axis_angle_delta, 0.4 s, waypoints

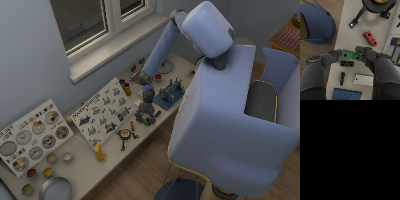R 439 -253 72, 7 13 -99, 98 -17 5, 42, tips 0 -32 176, 15 24 176, -15 40 179. Base. Camera 46 692 1523, 23 -60 -77, -93 -35 0

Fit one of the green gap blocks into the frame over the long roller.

position: -1.6 -7.0 5.0; rotation: -0.75 -0.65 -0.11 10.1; gripper: 2.7; thumb: 0.0 0.9 -0.2; index: 0.0 0.1 0.0; middle: 0.0 -1.8 -0.4
base: 0.0 0.0 0.0
